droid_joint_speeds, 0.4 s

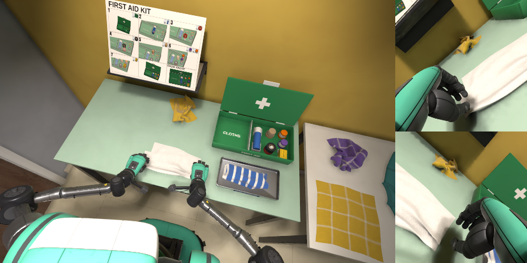R joints 32 50 -56 131 5 -72 64, 447 -111 75, 25 3 -97, 96 11 25, 27, tips 15 26 124, 21 67 125, 4 67 125, -12 69 121, -27 70 110. L joints 33 62 -65 134 -6 -65 78, 428 146 55, 32 -2 -95, -94 8 -32, 9, tips 15 -35 125, 21 -58 125, 4 -59 125, -13 -59 122, -28 -61 109. Torso joints 270. Base. Camera 150 -142 1019, 48 7 -87, 24 -97 5

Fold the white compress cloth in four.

[0.17, 0.06, 0.12, -0.11, 0.53, 0.02, -0.27, 0.72, 0.000, 0.000, 0.000, 0.000, 0.000, 0.000, 0.000, 0.000, 0.000, 0.000, 0.000, 0.000, 0.000, 0.000, 0.000, 0.34, -0.39, 0.09, -0.38, 0.74, -0.18, -0.46, 0.91, 0.000, 0.000, 0.000, 0.000, 0.000, 0.000, 0.000, 0.000, 0.000, 0.000, 0.000, 0.000, 0.000, 0.000, 0.000, 0.000, 0.000, 0.000, 0.000]
